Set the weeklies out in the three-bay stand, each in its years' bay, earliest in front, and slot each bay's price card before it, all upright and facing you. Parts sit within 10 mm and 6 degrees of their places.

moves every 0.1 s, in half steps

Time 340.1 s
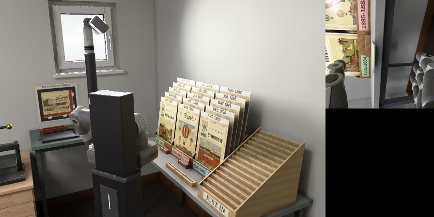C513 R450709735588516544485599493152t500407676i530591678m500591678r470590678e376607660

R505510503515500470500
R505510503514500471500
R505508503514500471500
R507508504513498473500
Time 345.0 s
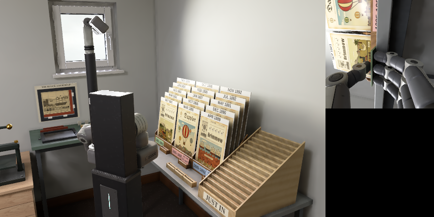C513 R462711741588483544515599508000t500472676i530494666m500494667r470494666e383637664

Rt500526490i500488490m500488490r500488490
Rt500528488i500487490m500486490r500486490
Rm500487490r500487490
Ri500487490
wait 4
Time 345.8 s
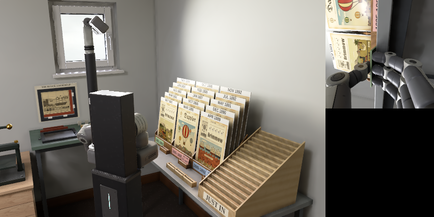C513 R463711741588483544515599508000t500473675i530493665m500493665r470493665e383638664

R500488500
R498472499
R498458499496500509500
R502450501490500520500
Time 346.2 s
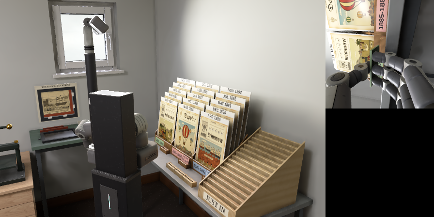C513 R462704741589488545511599506000t500473676i530493665m500493665r470493665e381630664

R505448503487500527500
R510452503486500529500
R513458504486500529500
R519462507485502530500
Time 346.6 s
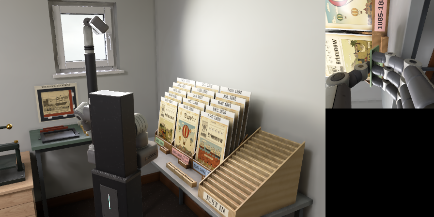C513 R465695742588513545489599495000t500473676i530493665m500493665r470493665e381603667

R521464508483502530500
R520466510486500529500
R521468511486500529500
R526472511486500529500
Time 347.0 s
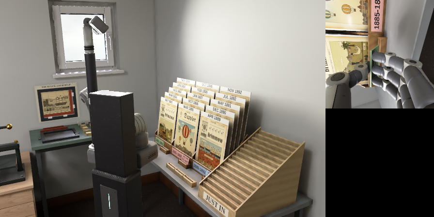C513 R469688744583537542467593483000t500473676i530493665m500493665r470493665e390579671

R528474512485500530500
R527476513485500530500
R529478514486502529500
R531480513486502529500
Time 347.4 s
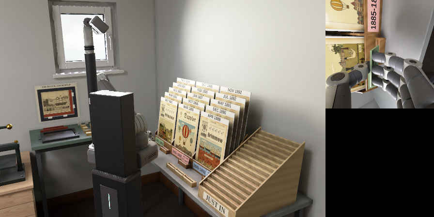C513 R475684747573559536448581474000t500473676i530493665m500493665r470493665e406560675

R530482515485500530500
R530484515485500530500
R534488517485500530500
R536490518485500530500
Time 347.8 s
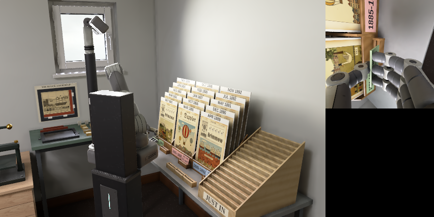C513 R482681750557577528431564465000t500473676i530493665m500493665r470493665e428546677

R538492517485500530500e614468510
R542496519485500530500e609480510
R541504521486500529500e608492512
R543510521486500529500e606502515
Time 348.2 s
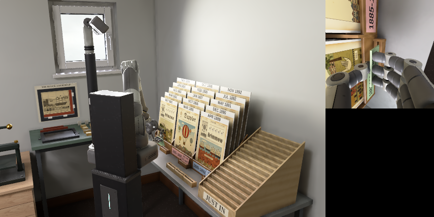C513 R490681754539590519420543459000t500473676i530493665m500493665r470493665e452542680

R540516518487500525500
R534520517492500521500
R520514510496500512500
R505506503
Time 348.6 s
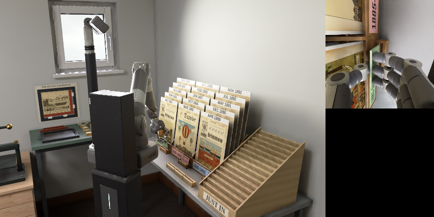C513 R496684757528595514415531457000t500473676i530493665m500493665r470493665e468544683

hold
hold
hold
hold
R501500498
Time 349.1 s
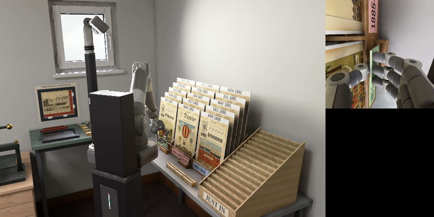C513 R496684757528595514415531457000t500473676i530493665m500493665r470493665e468544683

hold
R501500498
hold
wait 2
R499508502497500501500
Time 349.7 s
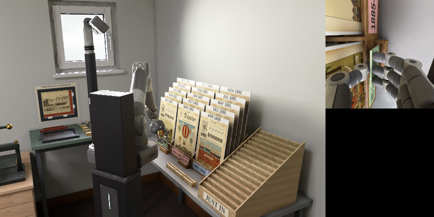C513 R496685757528595514415531457000t500473676i530493665m500493665r470493665e468544683

R501516503496502504500
R501520503496502504500
R500520500
R498518499499500502500
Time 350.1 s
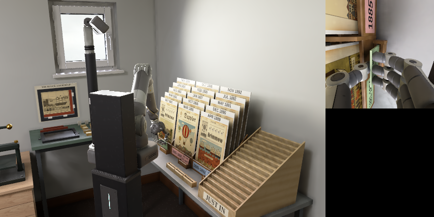C513 R496689757526596511414528457000t500473676i530493665m500493665r470493665e470547685

R500518500
R500518500
R500516500
R498510499
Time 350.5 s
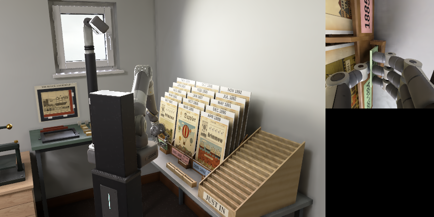C513 R496692757525596511414528457000t500473675i530493664m500493665r470493665e471550687

R499504497499500502500
hold
R500500500
Rt500502499i500507506m500507506r500507506
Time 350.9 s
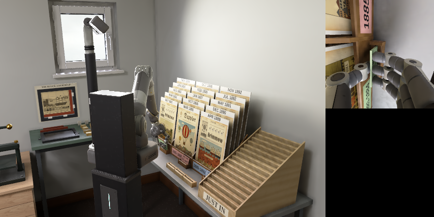C513 R496693757525596511414527457000t500473676i530493664m500493665r470493665e471550687

Rt500495500i500509507m500509507r500509507
Rt500494500i500512507m500512507r500512507
Rt500493500i500513507m500513507r500513507
Rt500496500i500504503m500504503r500504503
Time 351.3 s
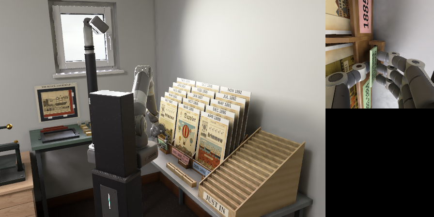C513 R496693757525596511414527457012t500469675i530504672m500504673r470504673e471550687

Rt500500499i500498500m500498500r500498500
Rt500504500i500494498m500494498r500494498
Rt500507500i500495498m500495498r500495498
Rt500509500
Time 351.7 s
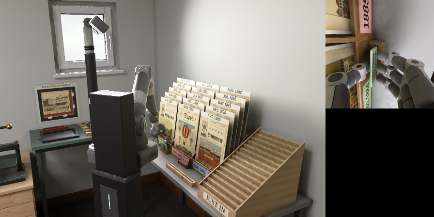C513 R496693757525596511414527457008t500471675i530502672m500502673r470502673e471550687

Rt500504500
Rt500499500
Rt500496501
Rt500494501
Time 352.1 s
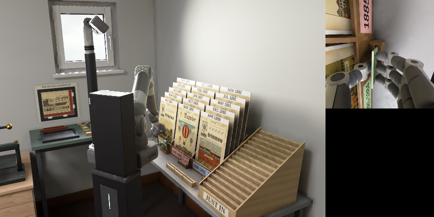C513 R496693757525596511414527457005t500473675i530501672m500501673r470501673e471550687

Rt500494500
Rt500497500
Rt500500499
Rt500503499
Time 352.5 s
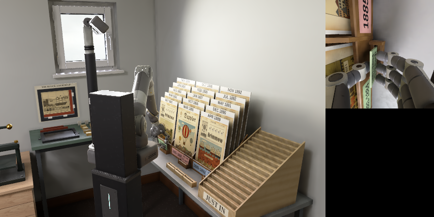C513 R496693757525596511414527457008t500469675i530501672m500501673r470501673e471550687

Rt500505499
Rt500506499
hold
hold
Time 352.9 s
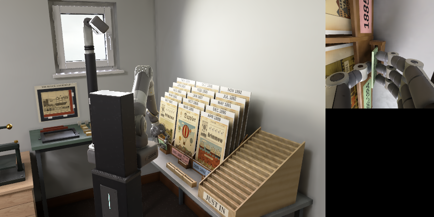C513 R496693757525596511414527457004t500474675i530501672m500501673r470501673e471550687

Rt500501500
Rt500499501
Rt500497501
hold
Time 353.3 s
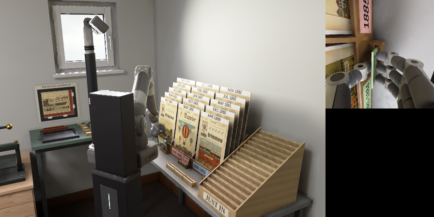C513 R496693757525596511414527457005t500473675i530501672m500501673r470501673e471550687

Rt500497500
hold
Rt500500499
Rt500501499
Rt500502499
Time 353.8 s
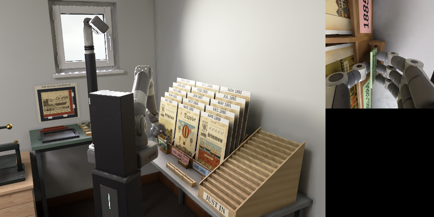C513 R496693757525596511414527457007t500470675i530501672m500501673r470501673e471550687

Rt500502500
Rt500502500
hold
hold
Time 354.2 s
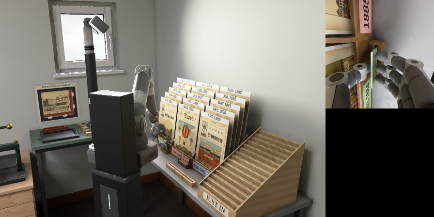C513 R496693757525596511414527457006t500472675i530501672m500501673r470501673e471550687

hold
hold
hold
Rt500500501
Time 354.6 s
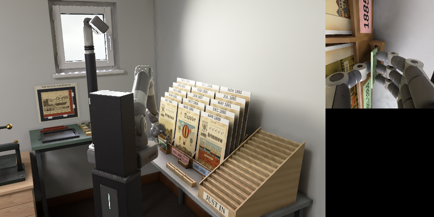C513 R496693757525596511414527457006t500472675i530501672m500501673r470501673e471550687

hold
hold
hold
hold
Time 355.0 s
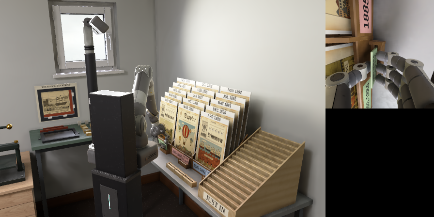C513 R496693757525596511414527457006t500471676i530501672m500501673r470501673e471550687

Rt500500499
hold
hold
hold
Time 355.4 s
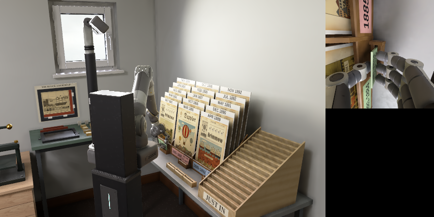C513 R496693757525596511414527457007t500471675i530501672m500501673r470501673e471550687

hold
hold
Rt500496500i500505503m500505502r500505502
hold
Rt500495500i500505503m500505502
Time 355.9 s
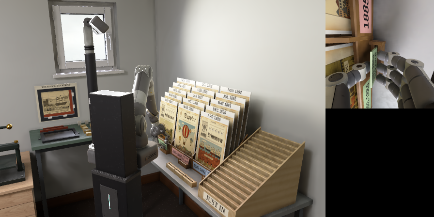C513 R496693757525596511414527457011t500469675i530504674m500504674r470504674e471550687

Rt500495501r500502501
Rt500494501
hold
Rt500494501
Rt500495501
Rt500495502
Rt500496502
hold
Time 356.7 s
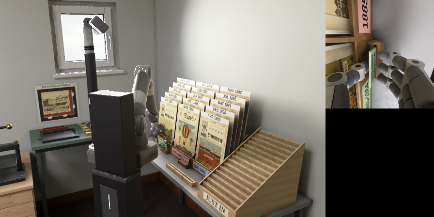C513 R495693757525596511414527457016t500467676i530506675m500506675r470506675e471550687

Rt500497501
R504498500501500498500
R503492499506498492500t500498500
R501486498511498483500t500497499
R501484498514500476500
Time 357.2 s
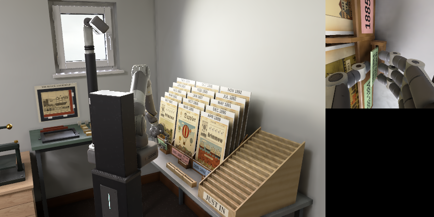C513 R496692757531594515416534458015t500468676i530506675m500506675r470506675e465549687

R502486501514500471500e403502498
R505490503514500471500t500499499e403514501
R509494504513500475500t500501500e404524504
R512498508508500484500
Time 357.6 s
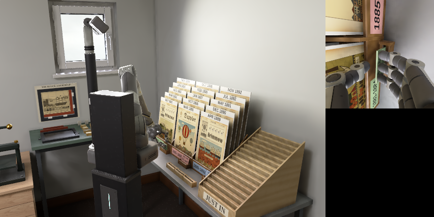C513 R497689758548584524425554462017t500465675i530506675m500506675r470506675e445551687

R514500507503500490500
R512500504
R502500501501500498500
hold
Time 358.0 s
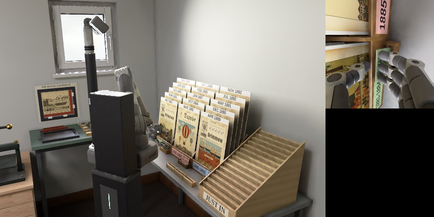C513 R499689759551582526427557463016t500466675i530506675m500506675r470506675e441553687

hold
R494486495499500502500t500505500i500521503m500521503r500521503
R484472492497500505500t500502500i500522503m500522503r500522503
R471456486496500509500i500520502m500520502r500520502
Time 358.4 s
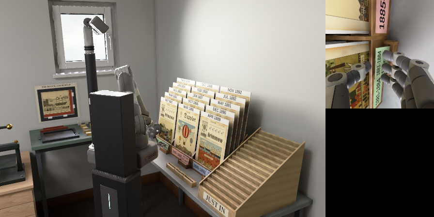C513 R498687758551582525426557463023t500468675i530514677m500514677r470514677e442549685

R462448479495500511500r500510501
R451442473494500513500
R443442471492500516500
R445450472492500516500
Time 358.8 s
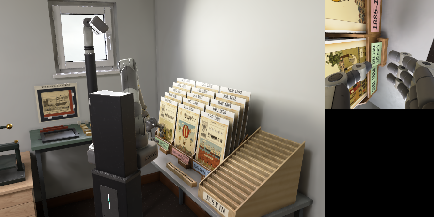C513 R487674753542588522421547460037t500469675i530529678m500529678r470529678e450537675

R448460474492500512500
R457472479494500508500
R469482487496502507500
R486492493
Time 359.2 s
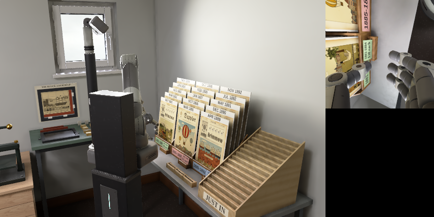C513 R478668748536591519419541459037t500469675i530529678m500529678r470529678e453532668

hold
hold
hold
hold
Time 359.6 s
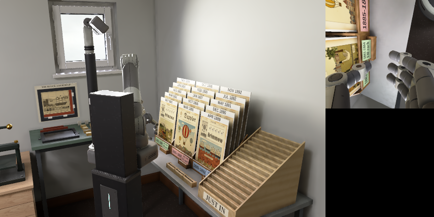C513 R477667748535592518418539459037t500469675i530529678m500529678r470529678e453531668

hold
hold
hold
hold
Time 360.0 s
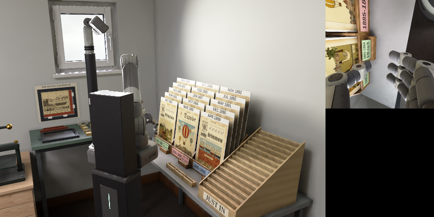C513 R477667748535592518418539459037t500469675i530529678m500529678r470529678e453531668

done
